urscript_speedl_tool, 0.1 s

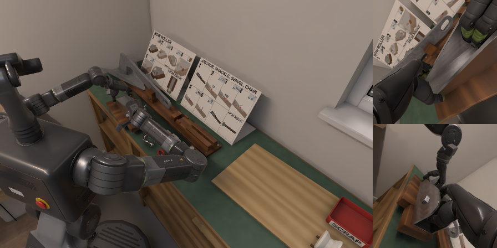R -254 831 957, -4 84 54, -48 -49 73, 45, tips 16 20 125, 22 81 126, 7 78 125, -10 43 56, -22 41 51. L -347 851 1098, -11 98 15, -84 -1 -55, 71, tips 15 -8 125, 22 -98 127, 4 -90 125, -13 -90 122, -28 -93 107. Base. Camera 941, 1 69 73, 100 -1 0

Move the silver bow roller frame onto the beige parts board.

speedl(in_tool([-0.017, 0.028, -0.046, -0.05, 0.01, -0.06]), a=5) # right
rq_move(176) # right
set_thumb([0.000, 0.000, 0.000]) # right
set_index([0.000, 0.000, 0.000]) # right
set_middle([0.000, 0.000, 0.000]) # right
set_ring([0.000, 0.000, 0.000]) # right
set_little([0.000, 0.000, 0.000]) # right
speedl(in_tool([-0.010, 0.010, -0.054, 0.02, 0.00, -0.03]), a=5) # left
rq_move(105) # left
set_thumb([0.000, 0.000, 0.000]) # left
set_index([-0.007, -0.010, 0.000]) # left
set_middle([0.010, -0.007, 0.010]) # left
set_ring([0.000, -0.015, 0.000]) # left
set_little([0.000, 0.000, 0.000]) # left
set_base([0.000, 0.000, 0.00])
